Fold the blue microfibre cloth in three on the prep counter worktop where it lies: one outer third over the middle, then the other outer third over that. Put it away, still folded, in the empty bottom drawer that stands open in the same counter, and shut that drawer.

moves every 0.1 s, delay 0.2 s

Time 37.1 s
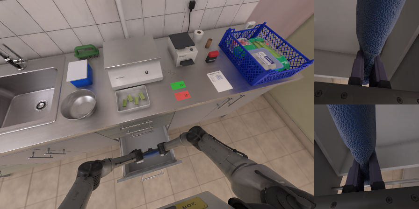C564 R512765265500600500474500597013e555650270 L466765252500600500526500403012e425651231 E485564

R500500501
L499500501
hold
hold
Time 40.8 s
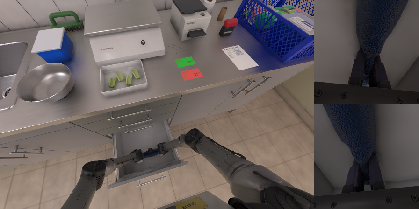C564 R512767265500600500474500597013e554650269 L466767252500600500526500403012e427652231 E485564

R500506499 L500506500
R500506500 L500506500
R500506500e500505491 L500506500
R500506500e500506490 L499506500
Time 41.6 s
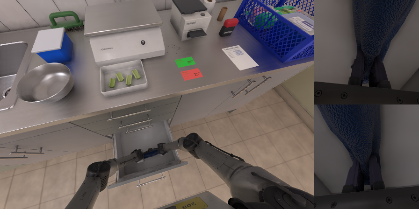C564 R511770265500600500474500597013e552653264 L465770253500600500526500404012e431653230 E485564

hold
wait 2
R501501500500500500540 L500501499500500500540
R502501500500500500540 L500500499500500500540
R502500499500500500540 L500499499500500500540
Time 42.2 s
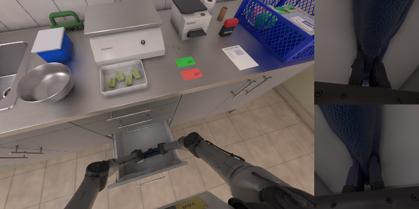C564 R511770265500600500474500597013e553653265 L465770253500600500526500403012e430653230 E485564

R501499500500500500540 L500499500500500500533
R501499500500500500540
R501499500500500500532 L501499500
R500499500
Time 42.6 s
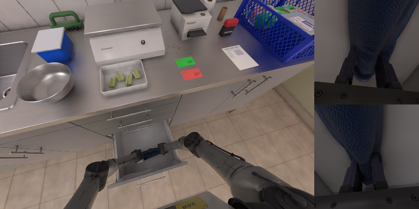C564 R512769265500600500474500597028e553653265 L465769252500600500526500403045e430653230 E485564

R500498500 L500498500
hold
R500498500 L499498500
R500496500 L500496500
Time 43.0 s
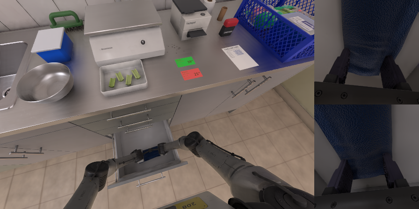C564 R512769265500600500474500597056e554652266 L466769252500600500526500403056e429653230 E485564

R500487500 L500487500
R500476500 L500475501
R500463501 L500461501
R500453501500500500538 L500452500500499500500
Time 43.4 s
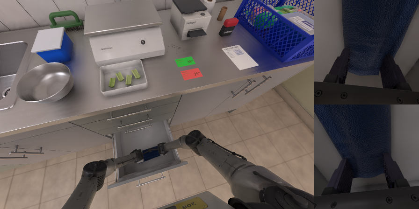C564 R512765265500600500474500597056e558650272 L465765252500600500526500403056e423650231 E485564

R499447501e523474534 L499452498501493499500e463480502
R500446500 L500457496501487498460
R500446499 L500457494501483497460
R501445498 L500455493502481496460
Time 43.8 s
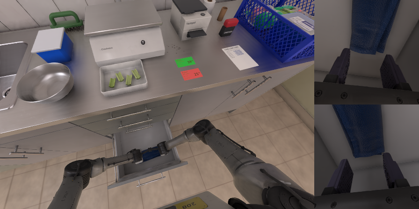C564 R512745265499600500474499597056e568640285 L465746252501600501532501405056e408643232 E485564

R503446497 L500453494502481497500
R506447495e516475520 L500453494502481497500
R514449491 L500454494502480497460
R520452488 L499456491502480497462e479489483
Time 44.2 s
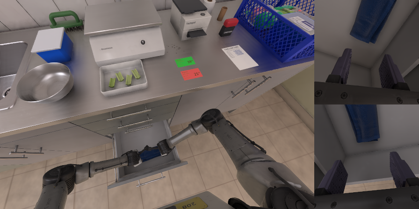C564 R513722264499600500474500597086e576630294 L465726250505600505556501417043e396637225 E485564

R524456484 L499461486502481496500e481490481
R524460484 L497467481503481496500e483493477
R520468486 L495475478504481497500
R514477490 L494482476506482498500
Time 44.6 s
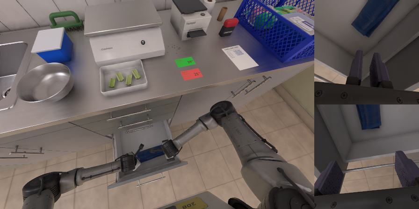C564 R521702259499600500474500597094e586621298 L465709245508599510577501436014e387633217 E485564

R507488495 L493488473508483498500
L491493469509483499500
L490497466509482499500
L490499465509482498500
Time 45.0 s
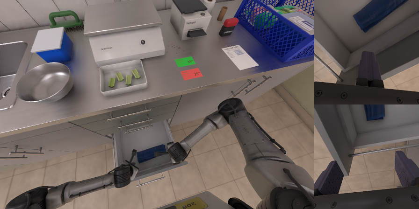C564 R526693256500600500474500597094e590619298 L462701235507597522591503458000e383633202 E485564

L490500464509483498500
L490500463509483499500e497494463
L489500463509483499500
L489500463509483498500
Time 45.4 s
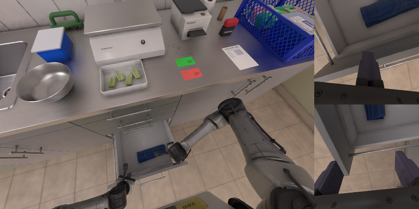C564 R526693256500600500474500597094e590619298 L458701220502594535598505483000e381631185 E485564

L489500463509483498500
L489501464509483499500
L490504469509483499500
L491511476508485499500
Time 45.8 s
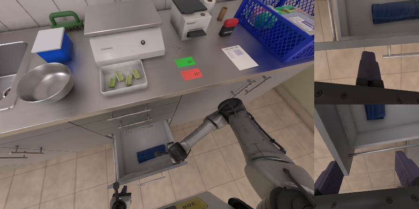C564 R526694256500600500474500597094e590619298 L453701204494588546600503508000e382629170 E485564

L494528486507491500500e511510493
L495544495506497501500e515518502
L497551503505499501500e518522506
L498550507504500501500
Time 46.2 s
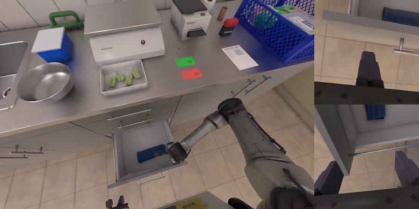C564 R526694256500600500474500597094e590619298 L450709195485583554597500526000e386632166 E485564

L499540507
L499528504502500500500
L499514502501500500500
L499505500
